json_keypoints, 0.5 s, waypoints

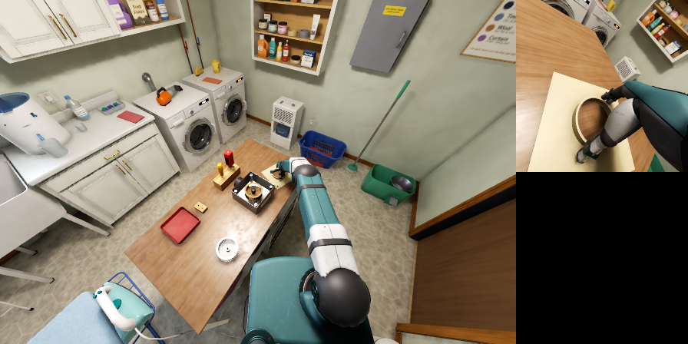R 774 75 19, -1 -1 -100, 100 9 -1, 96, tips 15 -12 123, 24 106 124, 6 107 125. Base. Camera 16 178 955, 63 4 -78, 6 -100 0
{"arm": {"points": [775.3, 75.4, 138.5, 716.7, 69.3, 19.0, 832.3, 79.8, 18.1], "thumb": [15.2, -12.3, 122.9], "index": [24.1, 106.4, 124.0], "middle": [6.4, 106.9, 125.3]}, "base": [0.0, 0.0, 0.000]}

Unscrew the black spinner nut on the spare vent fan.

{"arm": {"points": [775.1, 75.5, 188.2, 716.5, 69.5, 68.7, 832.0, 80.2, 67.8], "thumb": [15.1, -12.0, 122.7], "index": [24.1, 105.5, 124.0], "middle": [6.3, 107.4, 125.2]}}
